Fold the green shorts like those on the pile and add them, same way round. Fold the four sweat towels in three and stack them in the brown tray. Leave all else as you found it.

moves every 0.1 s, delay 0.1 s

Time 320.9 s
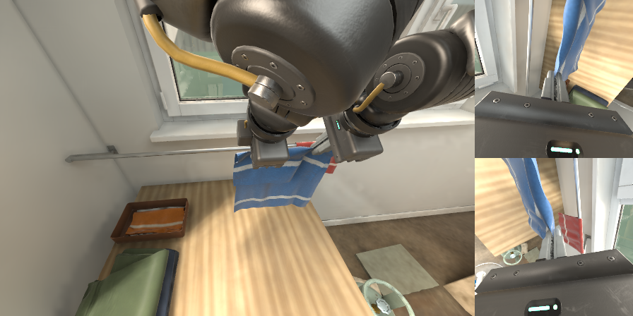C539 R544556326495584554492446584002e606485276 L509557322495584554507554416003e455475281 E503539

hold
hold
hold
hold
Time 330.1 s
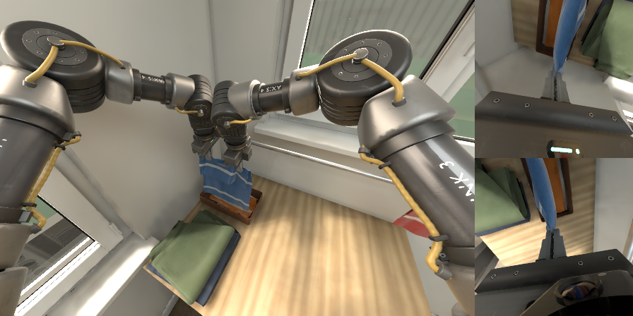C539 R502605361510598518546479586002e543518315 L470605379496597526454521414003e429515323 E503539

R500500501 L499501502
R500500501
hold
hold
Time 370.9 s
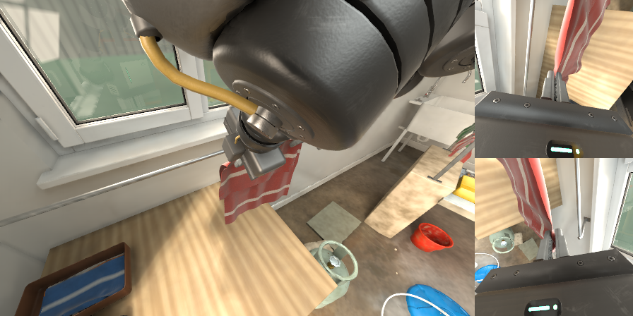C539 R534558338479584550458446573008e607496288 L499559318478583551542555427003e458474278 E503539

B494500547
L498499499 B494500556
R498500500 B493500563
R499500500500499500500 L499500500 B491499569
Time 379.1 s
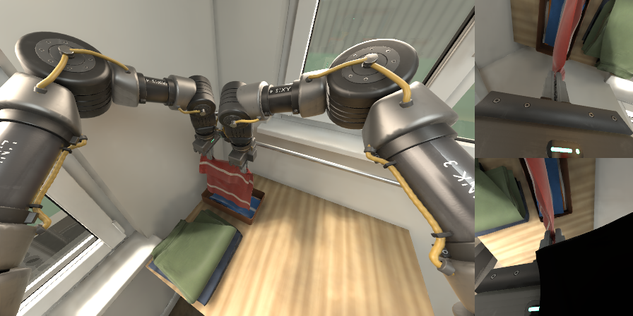C539 R506607362510598519547479585008e548520317 L471607381498597525452521415003e430518325 E503539

hold
R499505500499500499500 L499506500499500499500
R498509500 L497512500499501497500
R497513499499501499500 L497517500499501496500
R497514499500501499500 L497517500499501496500
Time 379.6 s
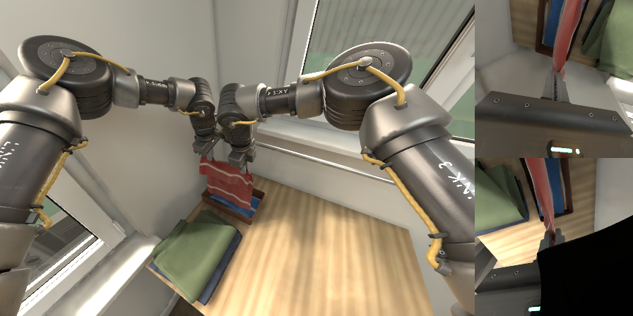C539 R506608362511598518547479586008e547521317 L471609381499597524452521415003e428520325 E503539

R498516499 L499518499499501496500
R500516499501500499500 L500517499500500497500
R501517499503500498500 L501518499502500497500
R501519499504500498500 L501519499504500498500
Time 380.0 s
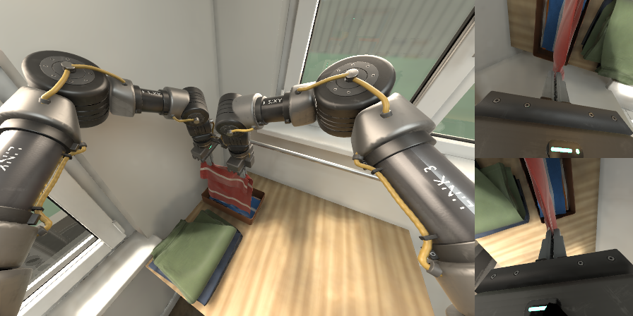C539 R505614361512598518548479585002e546525318 L470616381505597523453522415003e424525327 E503539

R501519502505500498500 L501519501505500498500
R502517505505500498500 L502518505505500498500
R505516509505500497500 L505516509505500498500
R508517512505500497500e494509501 L507516512505500498500
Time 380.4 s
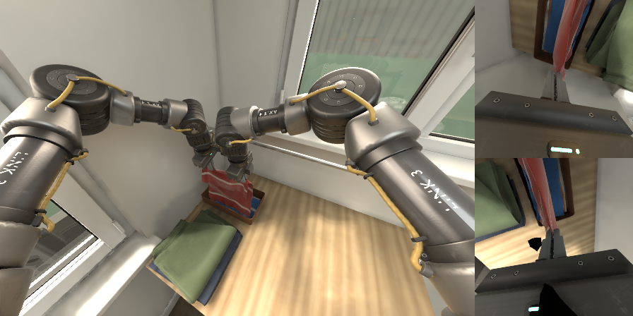C539 R506621362515596523547472584002e544530320 L471623382507596528454528416003e421530328 E503539

R510516516505500497500 L509515516505500498500
R510515517505500497500 L510515517505500498500
R511514518505500497500 L511514519506500498500
R510515518505499498500 L511515518506500498500e505522505
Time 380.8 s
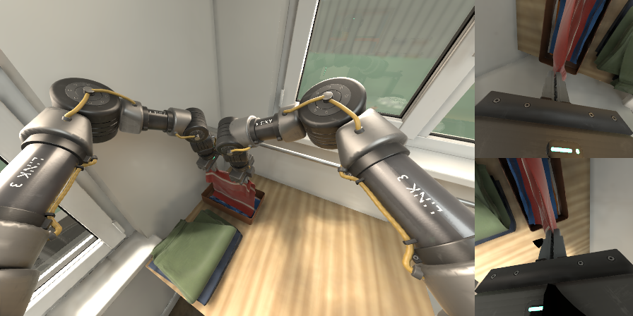C539 R509627368519594529546465582002e542534320 L474629387510593534454535418003e423536330 E503539

R510515517504500498500e502517504 L510515517505500498500
R509515515504500498500e504521505 L509514515504500498500
R509514514504500498500e505522505 L509514514504500498500
R508514514e506523505 L508514513504500499500
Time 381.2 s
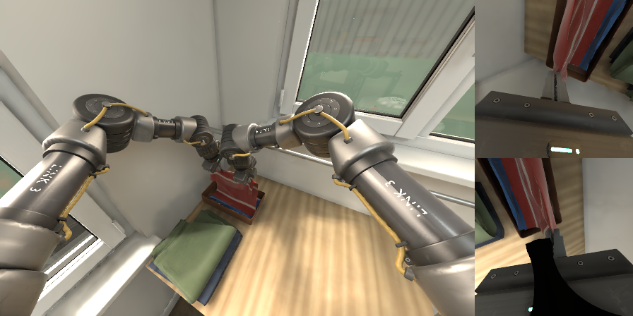C539 R513634374522591535545459580002e542540322 L478635394512591540455541420003e426543332 E503539

R509514513503500499500 L508513513503500499500
R509514513503500499500 L508513513503500499500
R508513513503499499500 L508512513503499499500
R507512513503499499500e504517502 L508512512503499499500
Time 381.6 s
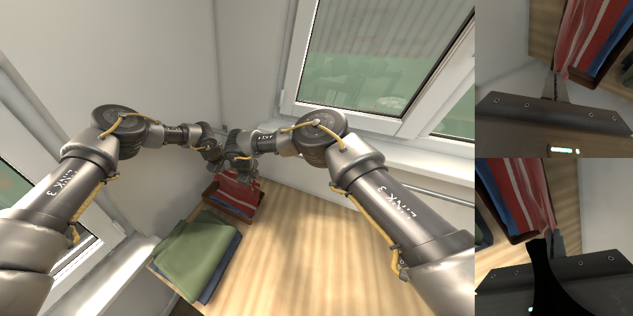C539 R516639380523589538544455578002e544548323 L481640399514589544456545422003e430549333 E503539

R507511511503500499500e505518502 L508511512503500499500
R507511511503500499500e504519502 L507511511503500499500
R507510511e503515501 L508510511
R507509510502500499500e503513501 L506509509502500499500e506518500
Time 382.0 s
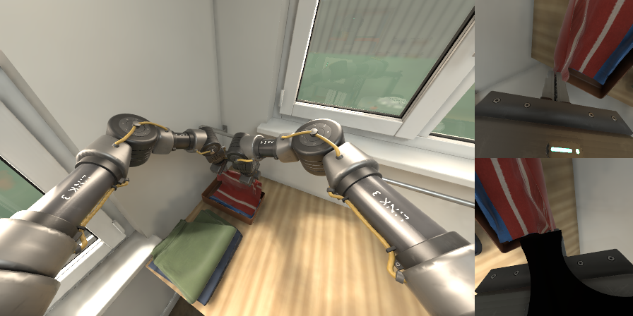C539 R519644384524588542543452577002e545555324 L484645404514587547457548424003e435555333 E503539

R504506506 L504506506e501514499
Le499506500
L500500500
R500499499
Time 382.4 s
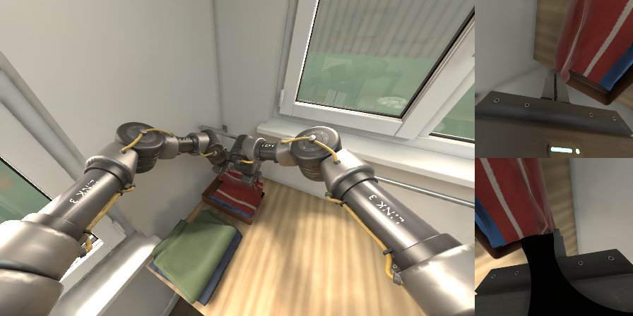C539 R521647387525587543542451576002e545559324 L485648407515586548458550424003e437560333 E503539

hold
hold
hold
hold
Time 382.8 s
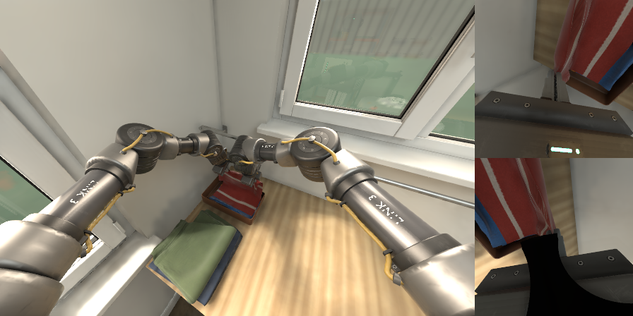C539 R521647387525587543542450576002e545559324 L486648407515586549458550424003e436560333 E503539

hold
hold
hold
R500505498499500501500 L501506499499500501500
R499511496498500502500 L501511497497500502500
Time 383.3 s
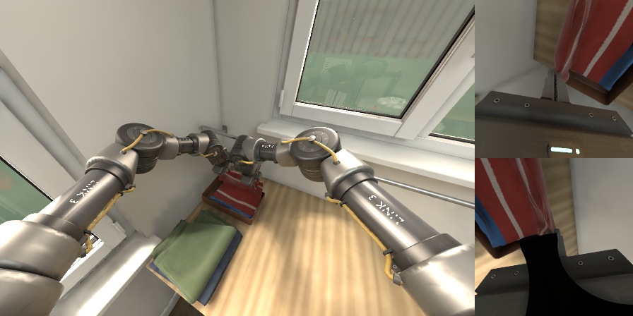C539 R521647387525587543542450576002e546559324 L486648407515586548458550424003e437560333 E503539

R498515494497500503500 L500515495496500502500
R497515493497500503500 L498514494496500502500
R496515490496500502500 L495514491497500502500
R494515488496500502500 L494514488497500502500
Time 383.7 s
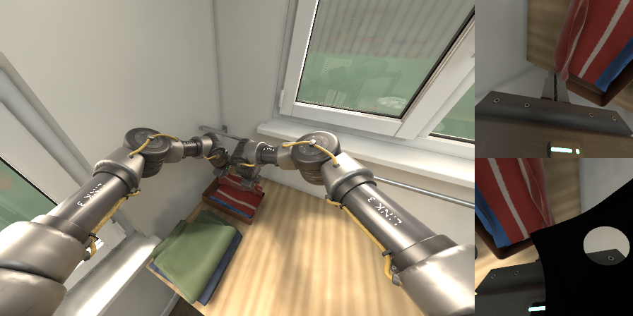C539 R520653385521589540544455578002e547562324 L485654405513589544456545422003e439563333 E503539

R493515487496500502500 L492514487496500502500
R493515487496500503500 L493514487495500502500
R493516487496500503500 L493514487495500503500
R493515487496500503500 L492514486496500503500
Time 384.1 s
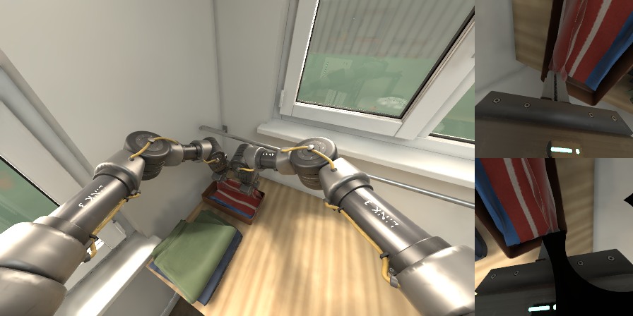C539 R518659380519592534545461580002e547565324 L483659400510591539455539420003e439566333 E503539

R492515485495500503500 L492515486496500503500
R491515485494499503500 L491515485495499504500
R492514486494499503500 L492514485494499504500
R492515486494500503500 L493513485495500504500
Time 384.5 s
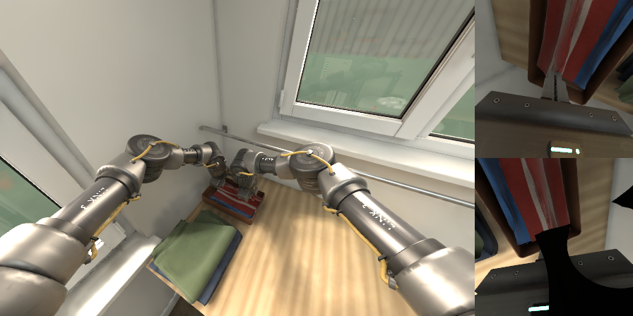C539 R514665375515595528546468583002e547569324 L479665395506594533454532417003e439568332 E503539

R493513486495501503500 L493512486495500504500
R492513486496500502500 L492512486496500503500
R493511487496500502500 L492511487496500503500
R493511487496500502500 L492511487496500503500
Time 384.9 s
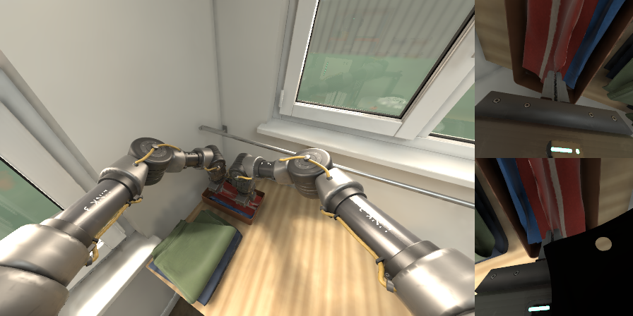C539 R511670369512597522547475585002e546573323 L476670389501596528453525415003e439570332 E503539

R494509488496500502500 L494510488496500503500
R494509488497500502500 L495508489497499503500
R496506493498500502500 L497505493
R498502497499500501500
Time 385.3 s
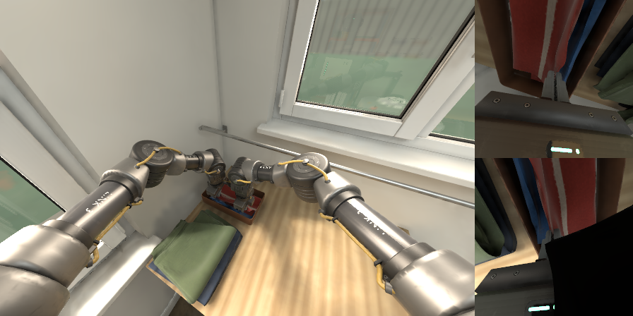C539 R509674364509598517548481586002e546576322 L474674385497597523453519414003e440572332 E503539

hold
hold
hold
R501499501 L501499500
R503495505501500499500 L503496504501501499500
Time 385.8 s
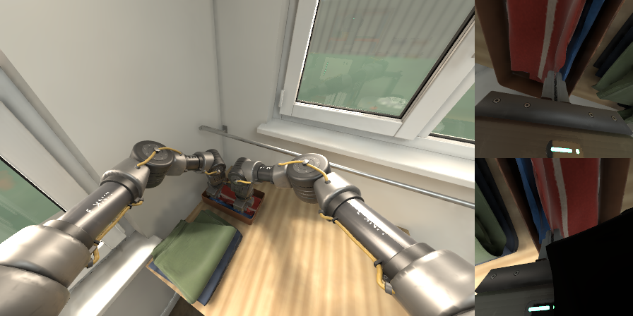C539 R509674364509598517548481586002e546576322 L474674385497597523453519414003e440572332 E503539

R506491509502500498500e498490502 L506493508502501498500
R508487512504500497500 L507490512503501497500
R508486512504500497500 L508489513504500497500e502493501
R508484513505500497500 L508487514505500497500
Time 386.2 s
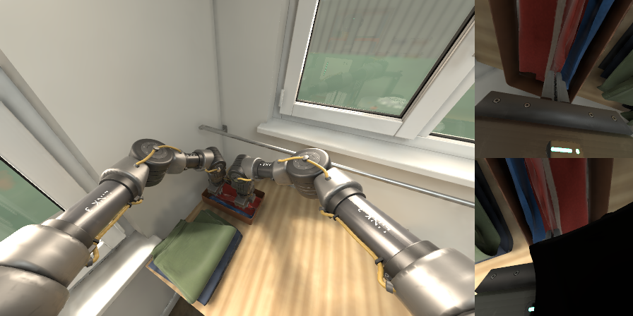C539 R511670368511597520548477585002e545573323 L476671388500597526452523415003e440571332 E503539

R508483513505500497500 L510487514505500497500
R509483513506500497500 L509487514505500496500
R508482514506500497500 L509485515506501496500
R508482514506500497500 L508484515506501496500
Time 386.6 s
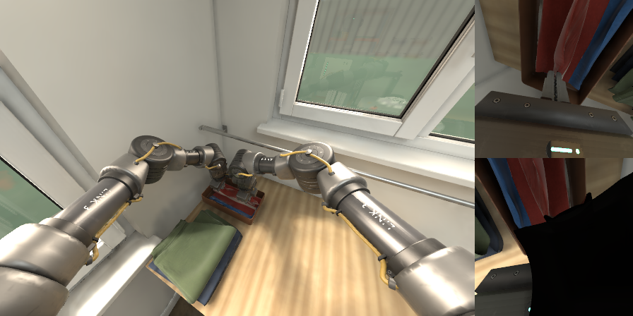C539 R514664373515595527546469583002e546569323 L480666393505595532454531417003e440569332 E503539

R508480515506500496500 L509483515506501496500
R509481514505500496500 L509484514505500495500
R508480514505500497500 L509484514504500496500
R508481513505500498500 L508484514504500496500
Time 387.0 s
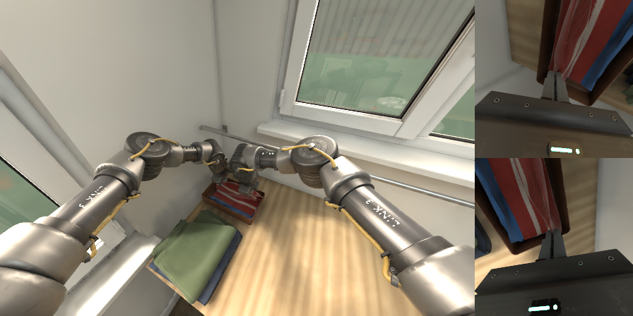C539 R517656379520592534545461580002e547564324 L483660399510591539455539420003e439566333 E503539

R508482512505500498500 L509484513504501497500
R508483512505500497500 L508485513505501497500
R507484512504500497500 L508485513505500497500
R507485511504500497500 L507487512505500497500
